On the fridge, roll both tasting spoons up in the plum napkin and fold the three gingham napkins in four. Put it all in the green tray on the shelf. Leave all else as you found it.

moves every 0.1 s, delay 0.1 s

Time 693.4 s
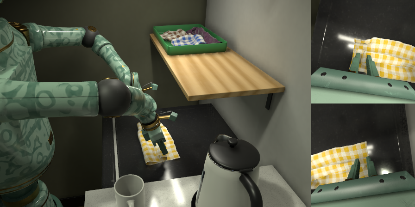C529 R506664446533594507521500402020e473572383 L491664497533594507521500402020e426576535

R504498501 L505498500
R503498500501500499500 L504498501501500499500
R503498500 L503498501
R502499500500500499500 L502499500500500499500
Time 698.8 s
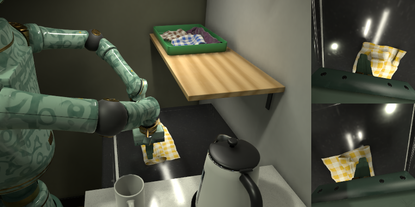C529 R491671446502600501402502479000e470586383 L480672492503600501598497521000e431578529

R500502500500500500511 L500501500499500500511
L501501500
R500502500500500500509 L501501500500500500518
R502502500 L502501500
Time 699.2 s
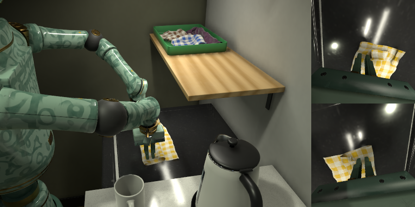C529 R491671446502600501402503479020e470586383 L480672492503600500598497521020e431579529

R504502500500500500510 L504501501500500500510
R506502501 L506501501
R507502501500500500507 L506501501500500500507
R507502501 L507501502
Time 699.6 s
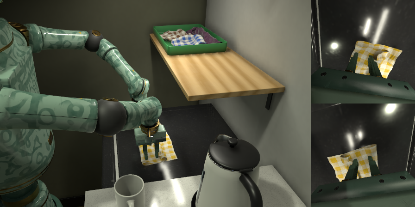C529 R493671447502600501402502479037e470586384 L482672492503600500598497521038e432579528

R507502501 L506501502500500500503
R506502501 L506501502
R505502501500500499503 L504501501
hold
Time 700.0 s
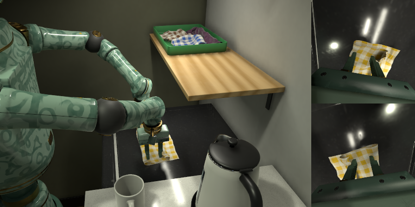C529 R496671447502600501402502479040e469586386 L485672493502600500598498521041e433579527

R502502500500500499497 L501501500
hold
hold
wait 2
R502502500500500499508 L502501500500500499505
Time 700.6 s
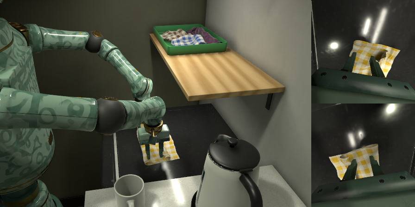C529 R496671447502600501402502479038e469586386 L485672493502600500598498521041e433580527

R503502501500500499518 L503501501500500499515
R504502501 L505501501
R505502501500500500510 L505501501501500500511
R506502502 L506501502
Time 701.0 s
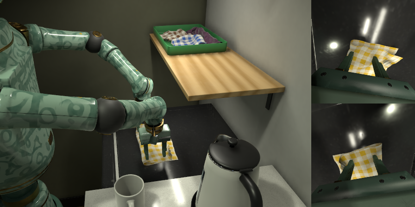C529 R497671447502600501402502479066e469586387 L486672493503600500598497521066e433580526

R506501501500500499510 L506501502500500500510
R507501501 L507500502
R506501501500500499510 L506500501500500499510
R506501502 L506500501
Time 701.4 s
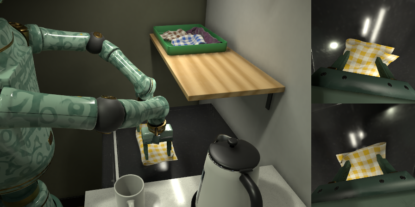C529 R500671448502600500402502479086e468587389 L489672494502600500598498521087e434580525

R506501502500500499510 L506500501500500499510
R506501501 L507500502
R506501501500500499508 L506500502500500500507
R506501501 L505500501
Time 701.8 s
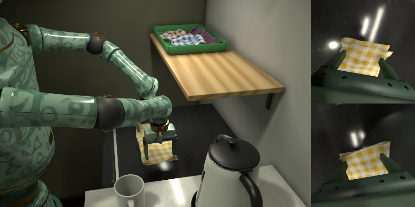C529 R502671448502600500402502479105e467587391 L491672494503600500598497521104e435581523

R505501501500500499503 L505500501500500500504
R504501501
R503501501 L502500500
hold
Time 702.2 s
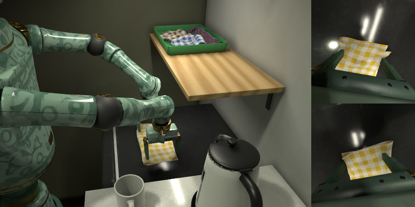C529 R504671449502600500402502479108e466588393 L493672495502600500598498521108e436581522

L501500500
hold
hold
R501495500502500495500 L500492500501500495500
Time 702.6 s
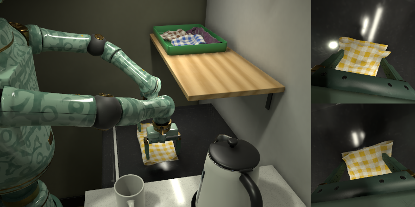C529 R504671449502600500402502479108e466588393 L493672495502600500598498521108e436581522

R501487500503500491500 L499484500502500491497
R499479498502499489500 L498479500503500490496e493480516
R496473496500498490493 L496479499504501492500
R493473492497495493500 L495482500505504495500
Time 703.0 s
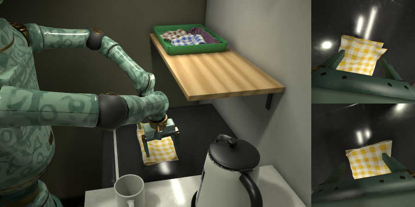C529 R503664448515599502404515478101e472581384 L493665495515599504597485520104e433575528

R491474489495491496496 L494486500506508498500
R489476486493487498500e507472491 L494489501507511501500
R488476485492484498495 L493490500507513502497
R488476483492482499500 L494491500507515503500
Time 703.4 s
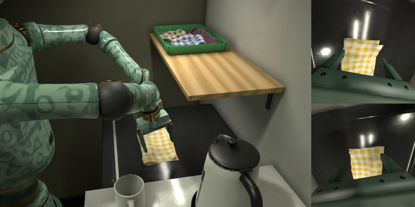C529 R499654443521598497410518460092e475569379 L490660495517598511598483504101e433570529

R489475484492482499497 L495493500506515503500
R492474484492483499500 L497493500506514502500
R493473484492484499500 L498493500506513501496
R495473484492485498500 L499493499506513501500
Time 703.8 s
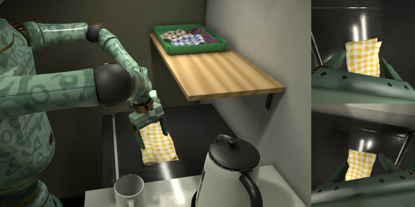C529 R495643436524597492423514437089e476558375 L489657495517597516597486482097e433568529

R496472484492485498496 L499493498506513501497
R497470484493485498500 L500493498505513500500
R497470483493486498500 L500494497505513500500
R498470483493486498500 L501495496505513500500
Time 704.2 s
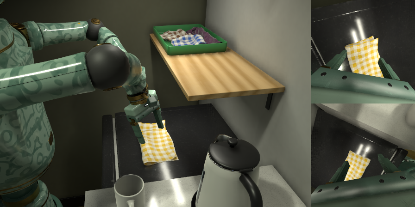C529 R494631429530595488439509421085e475546370 L489654494519596520592489463094e434567528

R499470482493486498496 L501495495505514500496
R500469482493485498500 L501495494505514500500
R500470483494485498500 L501496493505514500497
R500471484495486498500 L502497493505513499500
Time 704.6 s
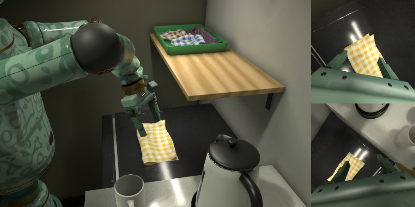C529 R494618421535593486458502409081e472535364 L490652492524595522583492444087e435566527

R501471483496486497500 L503498492505513499500
R501472484497485496500 L503499491504514498500
R502472484498485496500 L503499490504515498496
R502472484498485496500 L504499488504515498500
